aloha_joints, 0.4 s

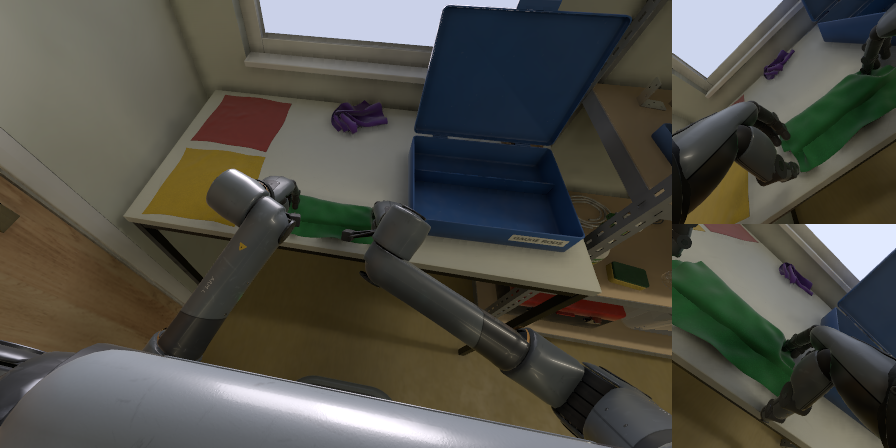R joints 19 28 -56 113 -3 -79 64, 495 -26 815, 3 1 -100, 100 6 3, 89, tips 17 -5 123, 29 101 125, 6 101 125, -17 100 121. L joints -6 19 -21 128 0 -78 24, 486 190 861, 5 0 -100, -100 6 -5, 37, tips 17 -20 124, 26 -73 125, 6 -74 125, -15 -73 121. Torso joints 654. Base. Head 10 56. Camera 119 12 1396, 55 10 -83, 17 -99 0
[-0.106, 0.327, -0.366, 2.232, 0.005, -1.359, 0.412, 0.38, 0.017, -0.020, 0.124, 0.026, -0.073, 0.125, 0.006, -0.074, 0.125, -0.015, -0.073, 0.121, 0.335, 0.489, -0.981, 1.969, -0.052, -1.380, 1.115, 0.93, 0.017, -0.005, 0.123, 0.029, 0.101, 0.125, 0.006, 0.101, 0.125, -0.017, 0.100, 0.121, 0.654, 0.000, 0.000, 0.000, 0.173, 0.978]

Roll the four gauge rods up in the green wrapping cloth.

[-0.105, 0.326, -0.366, 2.230, 0.006, -1.359, 0.412, 0.38, 0.017, -0.020, 0.124, 0.026, -0.073, 0.125, 0.006, -0.074, 0.124, -0.015, -0.073, 0.121, 0.336, 0.488, -0.981, 1.962, -0.046, -1.378, 1.113, 0.90, 0.018, -0.003, 0.124, 0.029, 0.100, 0.124, 0.006, 0.099, 0.125, -0.017, 0.100, 0.121, 0.653, 0.000, 0.000, 0.000, 0.172, 0.978]
